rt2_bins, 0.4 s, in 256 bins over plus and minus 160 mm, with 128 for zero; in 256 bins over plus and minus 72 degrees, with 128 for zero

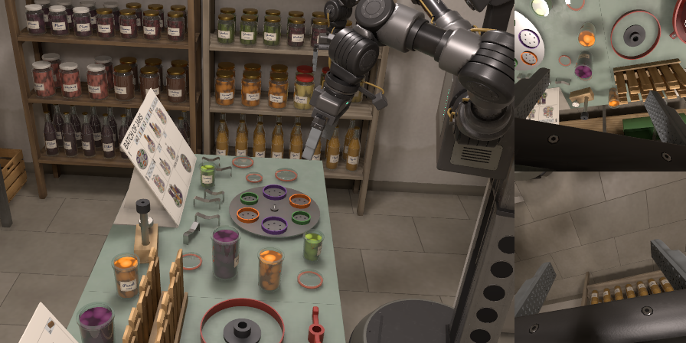R 500 -390 300, 0 0 -100, 98 19 0, 110. L 410 503 449, 23 1 -97, 18 98 5, 110. Base. Camera 279 1583 993, 20 -84 -50, -97 -26 4

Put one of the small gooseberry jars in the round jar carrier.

0 128 128 128 128 128 128 0 106 147 99 129 118 110 0 128 128 128
